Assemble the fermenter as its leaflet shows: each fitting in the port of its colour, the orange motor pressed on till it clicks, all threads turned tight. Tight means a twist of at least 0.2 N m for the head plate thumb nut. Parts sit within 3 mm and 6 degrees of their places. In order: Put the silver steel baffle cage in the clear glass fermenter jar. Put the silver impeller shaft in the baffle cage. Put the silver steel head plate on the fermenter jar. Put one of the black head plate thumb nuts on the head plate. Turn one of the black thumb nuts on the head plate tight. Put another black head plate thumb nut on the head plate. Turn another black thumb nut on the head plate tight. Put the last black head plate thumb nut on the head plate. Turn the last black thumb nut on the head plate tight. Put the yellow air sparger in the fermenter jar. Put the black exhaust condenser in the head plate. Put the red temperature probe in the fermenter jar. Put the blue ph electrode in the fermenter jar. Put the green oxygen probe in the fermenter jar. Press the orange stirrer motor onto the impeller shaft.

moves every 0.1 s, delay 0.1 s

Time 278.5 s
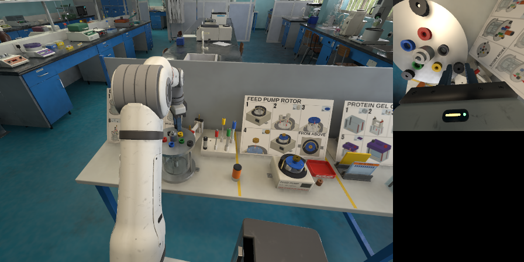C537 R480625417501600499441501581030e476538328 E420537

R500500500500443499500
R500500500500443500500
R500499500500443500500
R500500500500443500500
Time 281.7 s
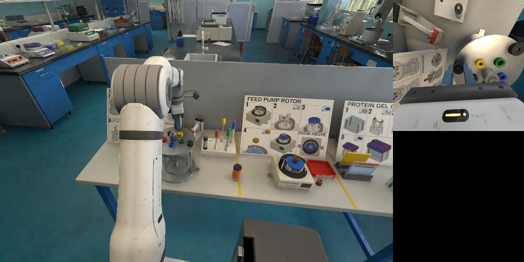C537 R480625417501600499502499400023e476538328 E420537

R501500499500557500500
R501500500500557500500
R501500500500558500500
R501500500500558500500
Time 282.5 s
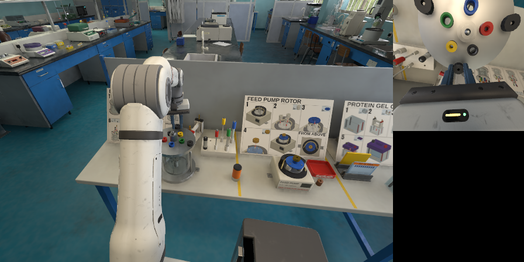C537 R480625417501600499400501505023e476538328 E420537

R502500500500558500500
R502500500500558500500
R502500500500558500500
R502500500500558500500
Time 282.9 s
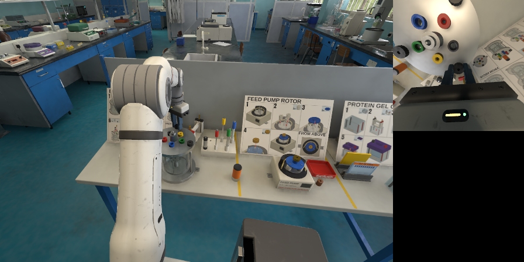C537 R480625417501600499436502577023e476538329 E420537

R502499500500558500500
R502499500500557500500
R502499500500557500500
R502499499501558500500
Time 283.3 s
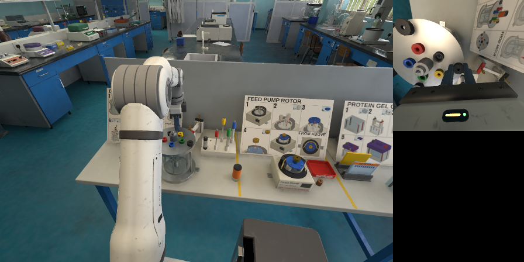C537 R480625417501600498512502599023e476539329 E420537

R502499499501558500500
R502499499500558500500
R502499499500558499500
R502499499500558499500
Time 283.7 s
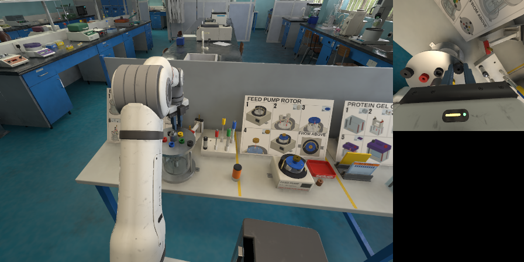C537 R480625417501600499581500558023e476539329 E420537

R502499499500544499500
R502499499500521499500
R502499499500506500500
hold
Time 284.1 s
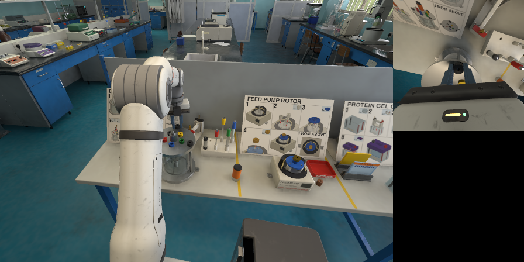C537 R480625417500600499597500523023e476538328 E420537

hold
R500500500
hold
hold
hold
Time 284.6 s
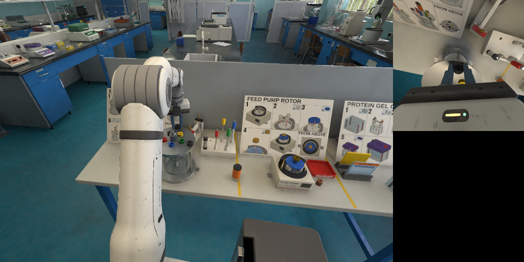C537 R480625417501600499597500523023e476539329 E420537

hold
R501500500500500500510
R501500500500500500508
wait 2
R500499499500490500500
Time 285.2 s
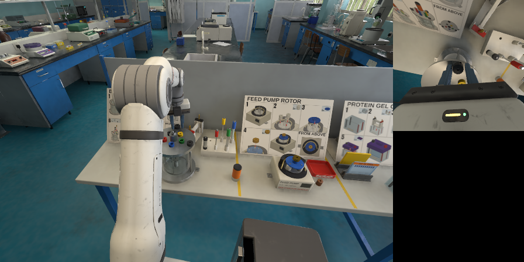C537 R480625417501600499597500523031e476539329 E420537

R500499499500468500500
R501499499500451500500
R500500500501444500500
R500500500501443500500
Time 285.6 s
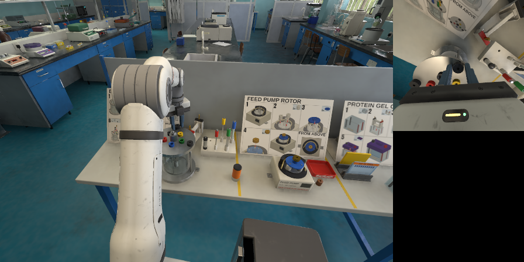C537 R480625417501600499575500566031e476538328 E420537

R500499500500442500500
R500499500500443500500
R500500500500443500500
R500500500500443500500
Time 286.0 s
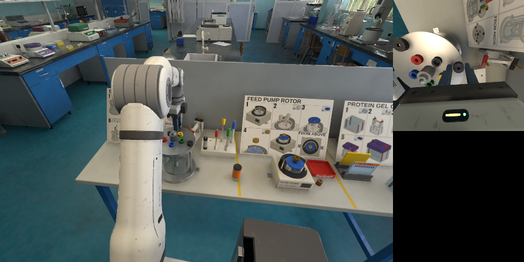C537 R480625417500600499502501600031e476538328 E420537

R500500500500443500500
R500500500500443500500
R500500500500443500500
R500500500500442500500
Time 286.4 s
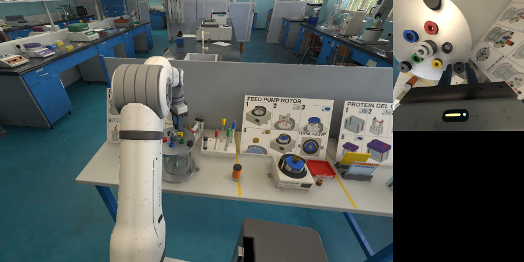C537 R480625417501600499428501569031e476538328 E420537

R500500500500442500500
R500500500500443500500
R500499500500443500500
R500500500500443500500
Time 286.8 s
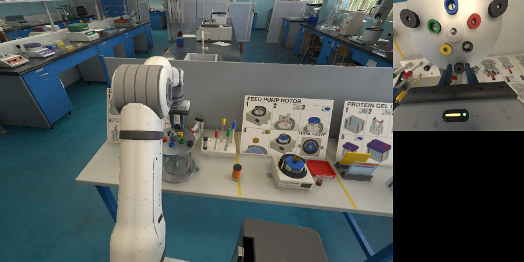C537 R480625417500600499400500493031e476538329 E420537

R500500500500443500500
R500500500500443500500
R500500500500443501500
R500500499500443501500
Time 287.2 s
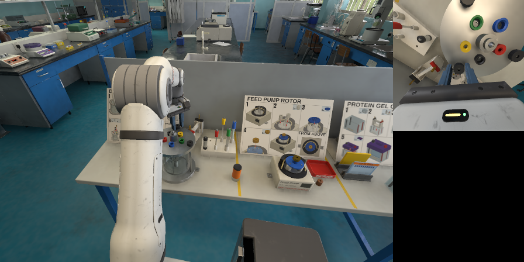C537 R480625417501600498438499422031e476539329 E420537

R500500500500443500500
R500500500501443500500
R500500500501443500500
R500500499500453500500
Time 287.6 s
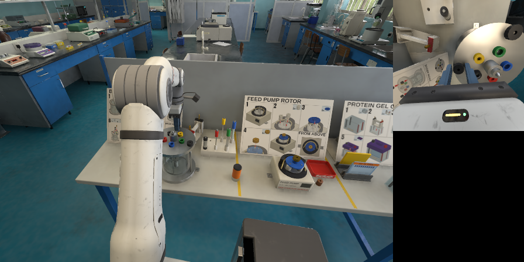C537 R480625417500600498515498401031e476539329 E420537

R500499500500474500500
hold
hold
R500500500500501500483
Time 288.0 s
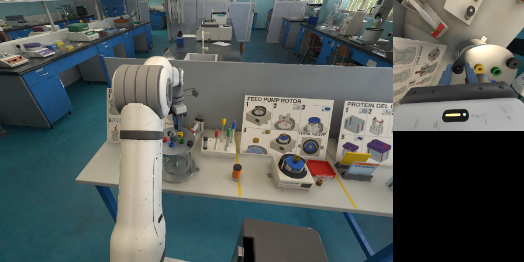C537 R480625417500600498547498412031e476539329 E420537

hold
hold
hold
hold
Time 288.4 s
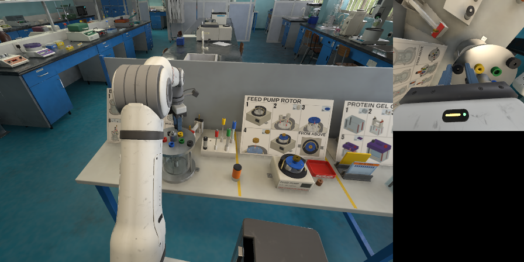C537 R480625417500600498546498411031e476539329 E420537

hold
hold
hold
R500500499500509500500
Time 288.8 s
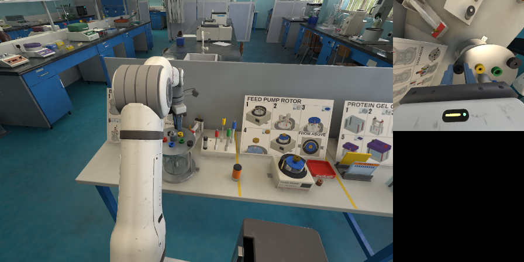C537 R480625417500600499546499411024e476539329 E420537

R500500499500529500500
R500500499500546500500
R500500499500552500500
R500500499499553500500
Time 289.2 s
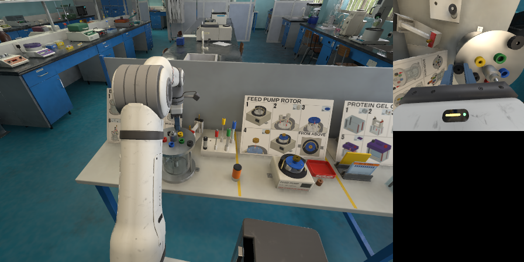C537 R480625417500600499493499400024e476538329 E420537

R500500499499553500500
R500500500499553500500
R500500500499553500500
R500500500499553500500
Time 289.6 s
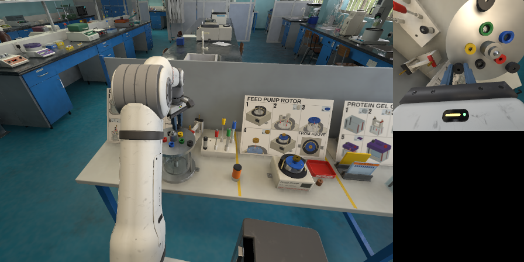C537 R480625417500600499425500433024e476538328 E420537

R501500500499553500500
R501500501499552500500
R501500501499552501500
R501500501500553501500
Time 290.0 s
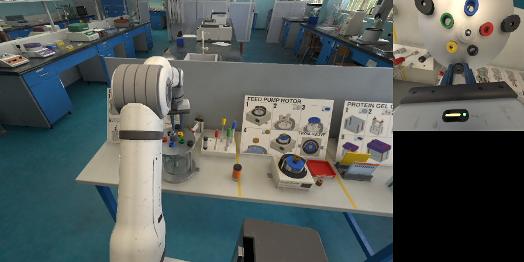C537 R480625417501600499400501503024e476538329 E420537

R501499501500553500500
R502499501500553500500
R502499501500553500500
R502499501500553500500
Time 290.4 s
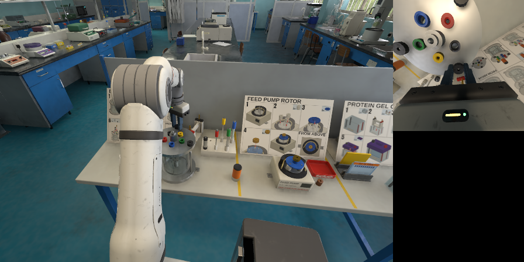C537 R480625417500600499430501571024e476538328 E420537

R502499500500553500500
R503499500500553500500
R503499500500553500500
R503499500500549500500
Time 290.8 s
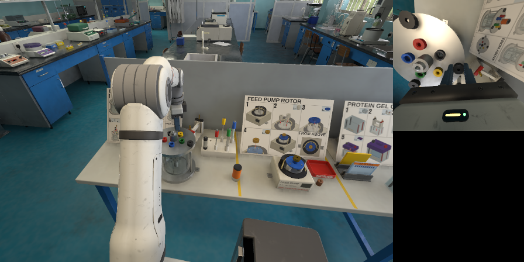C537 R480625417500600499499501600024e476538328 E420537

R503499499500540500500
R503499499500532499500
R503499499499529499500
R503499499499529500500
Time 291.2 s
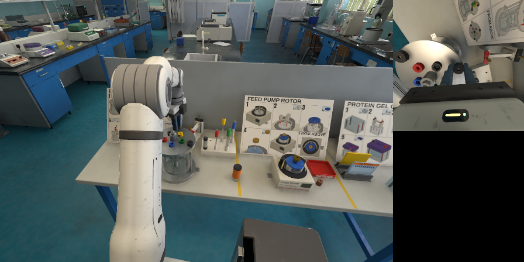C537 R480625417501600499548500588024e476538328 E420537

R502499499500529500500
R501499500500524499500
R501499500500513499500
hold
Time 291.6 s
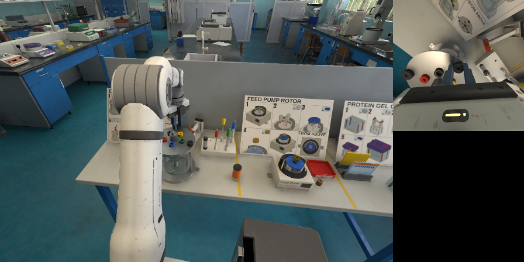C537 R480625417501600499573500569023e476538328 E420537

hold
R501499500500510500500
R501499500500518500500
R501499500500515500500
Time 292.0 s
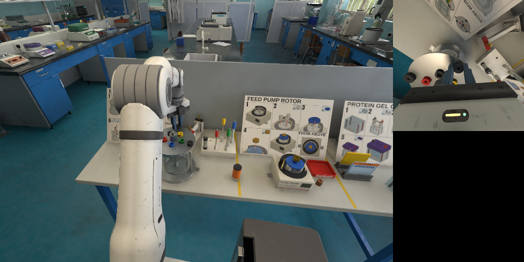C537 R480625417501600499581500559023e476538328 E420537

hold
hold
hold
R501499501500509500500
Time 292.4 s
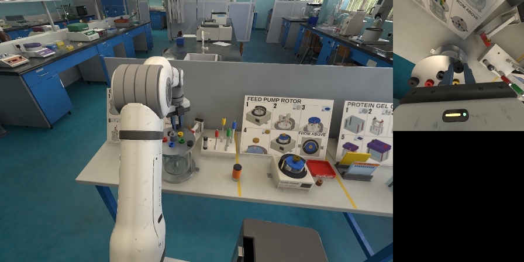C537 R480625417501600499584500555023e476538328 E420537

R501499501500515500500
R501499501500512500500
R501499501500506500500
hold
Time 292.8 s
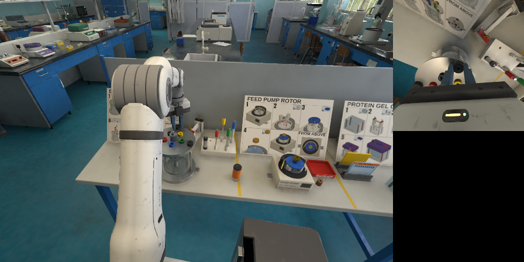C537 R480625417500600499590500543023e476538329 E420537

hold
R500500500500500500500
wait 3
R500500500500500500510
R500500500500500500508
hold
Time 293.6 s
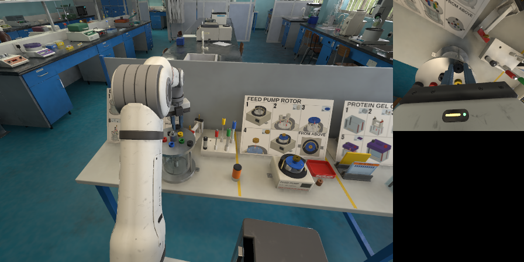C537 R480625417500600499590500543026e476538328 E420537

hold
R500499500
R501492500500501500500
R501483501
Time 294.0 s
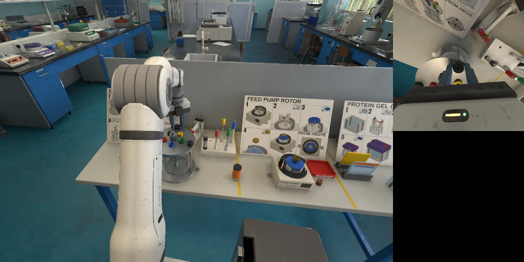C537 R480624417500600499591500542031e476538328 E420537

R504475501501496499500
R508473502501491497500
R515479504500483496500
R521490507500477495500
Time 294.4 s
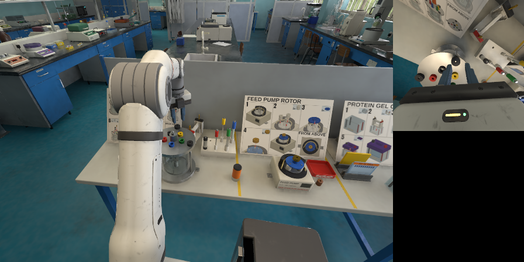C537 R483614418504600500584497554031e477537327 E420537

R524499508500473494500
R525501508500471494500
R525501508500471494500
R526500508501471493500
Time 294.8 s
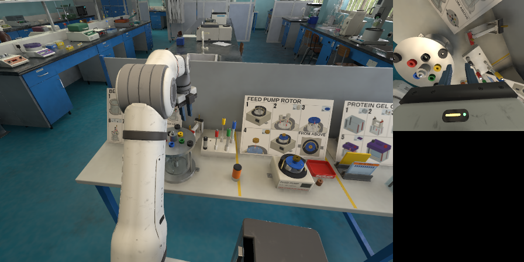C537 R494614421511599502556492583031e479538328 E420537

R525500508501471493500
R525500508500471494500
R526501509500471494500
R525501509501471494500
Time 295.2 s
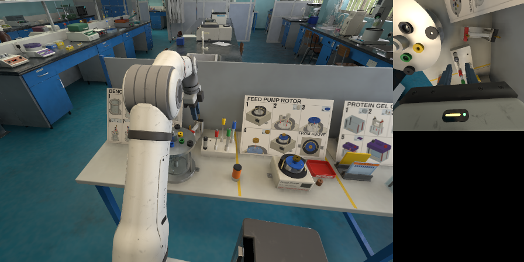C537 R504614425517598509516488598031e482539329 E420537

R524500509501471493500
R524500509500471493500
R525500509500471493500
R525500509501471494500
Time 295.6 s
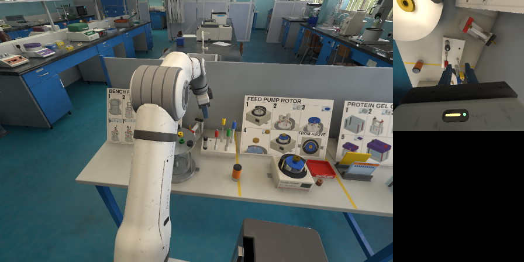C537 R515614429520596517473489596031e485539329 E420537

R524500509501471494500
R524501509500471494500
R524501509500471493500
R523500509501471493500
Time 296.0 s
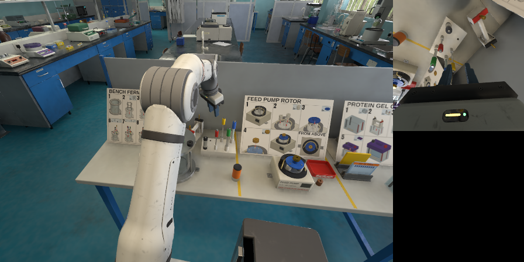C537 R525615432519595526435493576031e490540329 E420537

R522500508501472494500
R521501507500473494500
R518507506500478495500
R514514505500483496500
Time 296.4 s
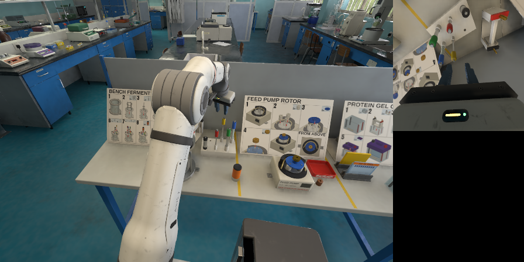C537 R533616435515593533411498546031e494542330 E420537

R509521504500489498500
R504524502500494499500
R501523500
R500519499
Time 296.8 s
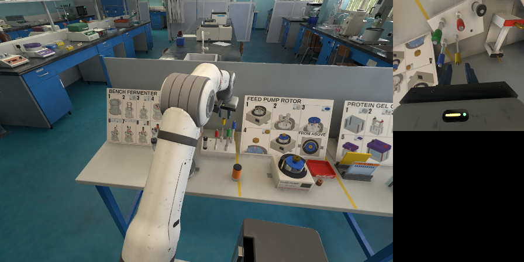C537 R536625436513593534407500536031e497545332 E420537

R500513500
R500508500
R500504500
R500502500
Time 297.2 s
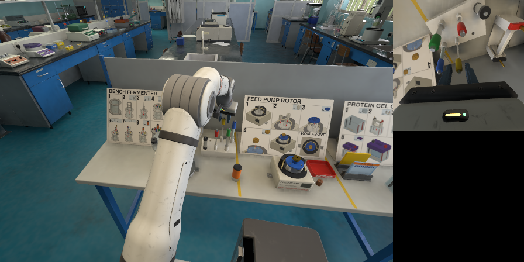C537 R536629436513593534407500536031e497545333 E420537

hold
hold
R499501499501500499492
R498502498501499499476
R498501498
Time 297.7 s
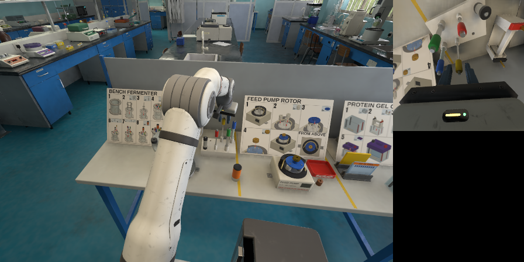C537 R536630436514593535407500536030e497545333 E420537

hold
hold
hold
hold
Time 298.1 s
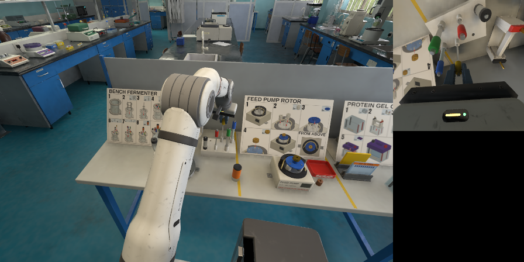C537 R535630436514593535407501536014e497545332 E420537

R500498500
R500491500
R500480500
R500466499
R498454499
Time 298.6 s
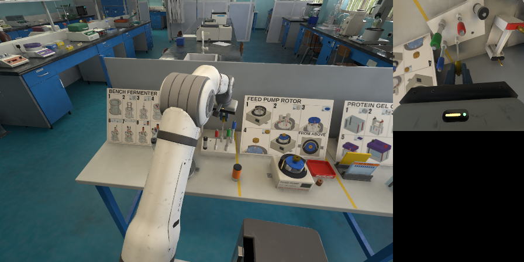C537 R535622436514593535407501536014e496543330 E420537

R492451495499499500500
R484453491499498500500
R472460484500496500500
R463467479500494500500
